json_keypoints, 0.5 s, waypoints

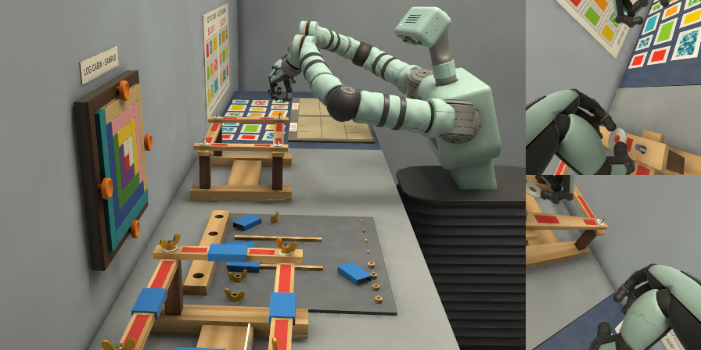R 599 -230 223, 0 0 -100, 94 35 0, 19, tips 14 18 91, 14 61 92, 5 37 62. L 599 -38 210, 0 0 -100, -82 57 0, 9, tips 15 -23 91, 15 -53 92, 5 -37 55. Base. Camera 516 1823 625, 7 -94 -33, -100 -7 0
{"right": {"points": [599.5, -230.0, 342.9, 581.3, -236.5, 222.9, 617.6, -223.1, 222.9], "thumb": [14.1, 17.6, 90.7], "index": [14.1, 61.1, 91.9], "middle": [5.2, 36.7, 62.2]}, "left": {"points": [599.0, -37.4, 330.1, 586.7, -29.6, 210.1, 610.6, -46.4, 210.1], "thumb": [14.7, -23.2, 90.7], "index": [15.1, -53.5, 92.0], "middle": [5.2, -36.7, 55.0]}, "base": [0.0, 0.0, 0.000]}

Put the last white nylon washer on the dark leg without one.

{"right": {"points": [599.5, -229.8, 343.0, 581.1, -236.3, 223.0, 617.9, -222.7, 223.0], "index": [14.0, 61.1, 91.8], "middle": [5.2, 36.7, 62.3]}, "left": {"points": [599.5, -36.9, 318.1, 590.9, -31.7, 198.1, 607.3, -43.1, 198.1], "thumb": [15.1, -25.7, 88.9], "index": [15.6, -50.2, 90.1], "middle": [5.2, -36.7, 54.9]}, "base": [-0.1, 0.0, 0.000]}
